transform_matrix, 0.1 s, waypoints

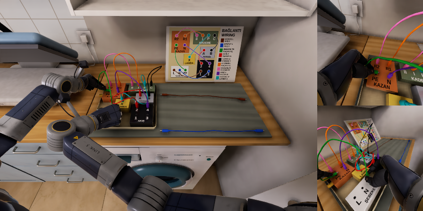R 507 194 988, 71 11 -69, 31 -94 17, 2, tips 16 34 124, 16 57 126, 7 45 62, -10 43 56, -22 42 51. L 659 281 978, 28 -55 -79, -88 -47 3, 0, tips 14 -41 125, 17 -51 125, 7 -45 63, -10 -43 56, -22 -42 51. Base. Head 0 48. Camera 112 3 1454, 67 0 -75, 0 -100 0
right matrix: 0.631 0.306 0.713 0.507 0.335 -0.936 0.106 0.194 0.700 0.172 -0.693 0.988; gripper: 0.002; thumb: 0.016 0.034 0.124; index: 0.016 0.057 0.126; middle: 0.007 0.045 0.062; ring: -0.010 0.043 0.056; little: -0.022 0.042 0.051
left matrix: 0.388 -0.880 0.275 0.659 -0.685 -0.475 -0.552 0.281 0.617 0.026 -0.787 0.978; gripper: 0.000; thumb: 0.014 -0.041 0.125; index: 0.017 -0.051 0.125; middle: 0.007 -0.045 0.063; ring: -0.010 -0.043 0.056; little: -0.022 -0.042 0.051
base: 0.000 0.000 0.000
head: 0.000 0.839

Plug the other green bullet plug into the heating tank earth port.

right matrix: 0.633 0.298 0.714 0.507 0.322 -0.941 0.106 0.194 0.704 0.163 -0.692 0.978; gripper: 0.000; thumb: 0.018 0.044 0.121; index: 0.017 0.049 0.123; little: -0.021 0.042 0.051
left matrix: 0.393 -0.876 0.281 0.660 -0.682 -0.482 -0.550 0.281 0.617 0.025 -0.787 0.979; thumb: 0.016 -0.052 0.121; index: 0.019 -0.040 0.121; middle: 0.007 -0.045 0.064; ring: -0.011 -0.043 0.057; little: -0.021 -0.042 0.051
head: -0.004 0.836
